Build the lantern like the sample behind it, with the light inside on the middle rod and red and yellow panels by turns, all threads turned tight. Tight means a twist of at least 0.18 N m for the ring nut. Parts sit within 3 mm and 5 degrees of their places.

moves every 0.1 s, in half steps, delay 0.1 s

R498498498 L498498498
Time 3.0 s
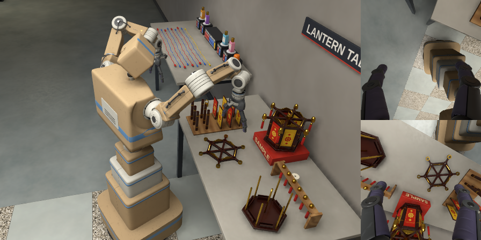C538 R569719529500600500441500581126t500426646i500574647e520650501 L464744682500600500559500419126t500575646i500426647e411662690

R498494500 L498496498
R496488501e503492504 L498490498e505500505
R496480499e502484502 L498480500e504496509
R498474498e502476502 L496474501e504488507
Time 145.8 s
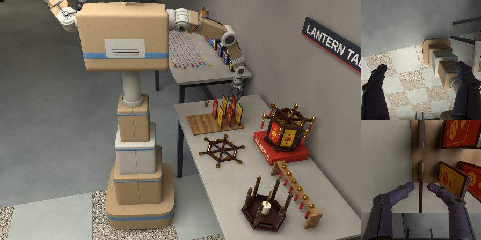C538 R596774657500600500402500480025t500479646i500520647e568655641 L359664696500600500600500505126t500575646i500426647e321589658

R498496498500500500500
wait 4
R500496498
hold
R500496498
hold
hold
hold
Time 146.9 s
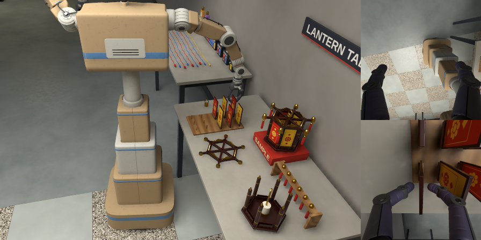C538 R597774657500600500402500480025t500479646i500520647e567656642 L359664696500600500600500505126t500575646i500426647e321589659

R498496498500498500500
R500496498500496500500t500506500i500494500
R500496498500496500500
Rt500506500i500494500
Rt500506500i500494500
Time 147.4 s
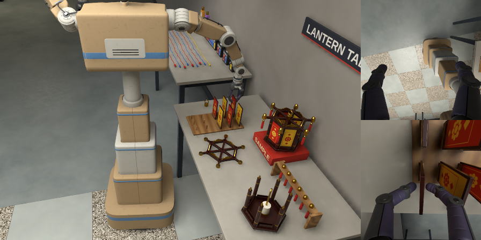C538 R597774657499600500403499477015t500484646i500516647e567656642 L359664696500600500600500505126t500575646i500426647e321589659

Rt500506500i500494500
Rt500506500i500494500
R498496498t500506500i500494500
Rt500502499i500497499
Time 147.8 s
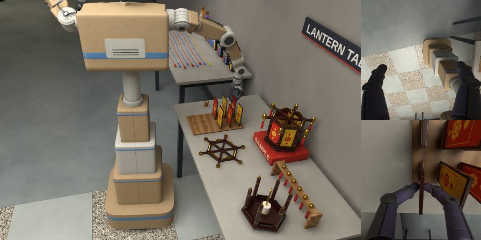C538 R597774657499600500403499477004t500490647i500511647e567656642 L359664696500600500600500505126t500575646i500426647e321589659

Rt500509495i500486493
Rt500516491i500475486
R498494498t500521488i500469481
R500474498
R500450498
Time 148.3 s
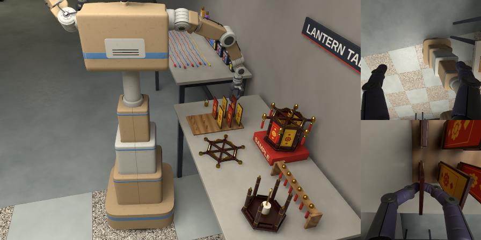C538 R597774657499600500403499477000t500492646i500509646e567656642 L359664696500600500600500505126t500575646i500426647e321589659

R500422498
R498402498
R497392496
R497388496
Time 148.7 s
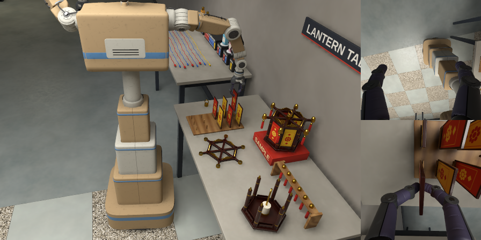C538 R597760657500600500403500478000t500492645i500509646e573642637 L359664696500600500600500505126t500575646i500426647e321589658

R497386496
R497392496498502502500
R493408495498514502500
R486426493498528502500e502486459
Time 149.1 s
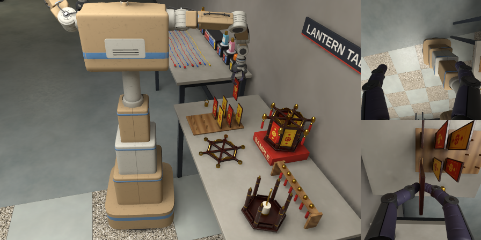C538 R597738657500600500402500478000t500492645i500509646e576629623 L359664696500600500600500505126t500575646i500426647e321589659

R475444489498534502500
R467454487501534504500
R469466486500526502500
R475478489500518502500
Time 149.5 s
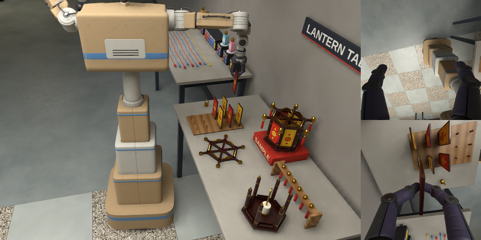C538 R593725655499600500400499499000t500492645i500509646e576626613 L359664696500600500600500505126t500575646i500426647e321589658

R484488493
R493494497498504502500
hold
hold
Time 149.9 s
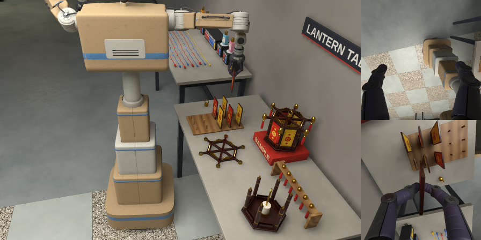C538 R589723654498600500400498508000t500492645i500509646e575625611 L359664696500600500600500505126t500575646i500426647e321589659

hold
hold
R497498496
R495498497
hold
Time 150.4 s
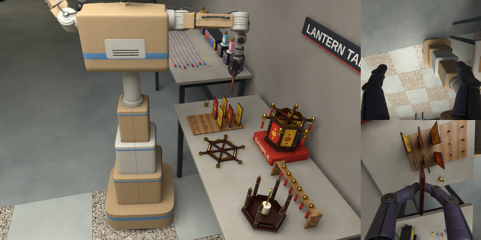C538 R589723654497600500400497508000t500492645i500509646e575625611 L359664696500600500600500505126t500575646i500426647e321589658

hold
hold
B498499498
B491498491
B480496480
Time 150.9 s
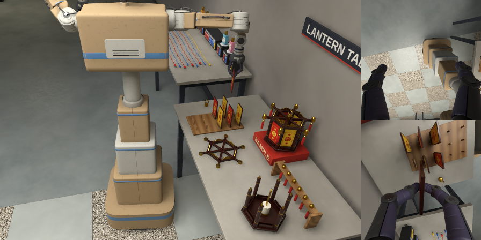C538 R589723654497600500400497508000t500492645i500509646e575625610 L359664696500600500600500505126t500575646i500426647e321589658

R500496490502500500500 B469493470
B458491459
B450489452
B442488444
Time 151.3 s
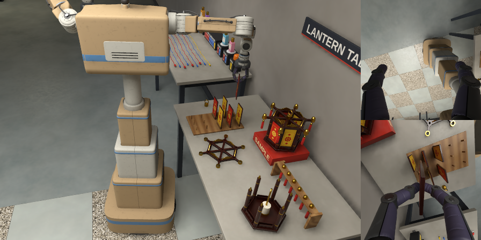C538 R595723630498600500401497516000t500492645i500509646e577624586 L369664690500600500600500497126t500575646i500426647e328589655

B438487439
B433487434
B430487432
R496496499 B429487432
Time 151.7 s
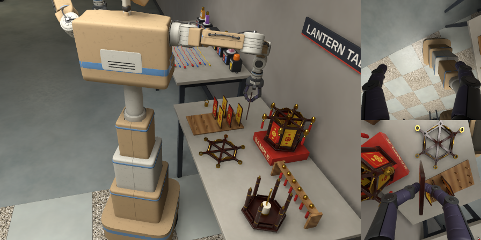C538 R602723577497600501406497533000t500492645i500509646e577625537 L389664675500600500598500480126t500575646i500426647e343589648

B432487434
B437488438
B443489444
B449489450
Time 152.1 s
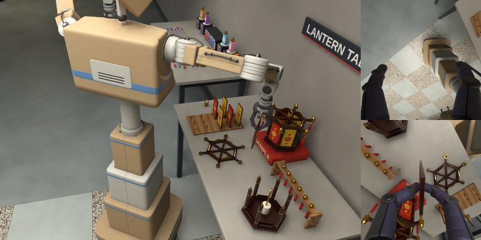C538 R597723516498600502414497550000t500492645i500509646e566625484 L407664653500600500592500462126t500575646i500426647e357589636

B459491460
B468493468
B479495479
B490498490
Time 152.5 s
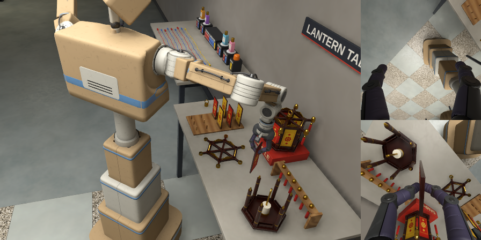C538 R589723479498600502420497560000t500492645i500509646e554625450 L417664638500600500587500451126t500575646i500426647e365589628

hold
R499498506498500500500
hold
hold
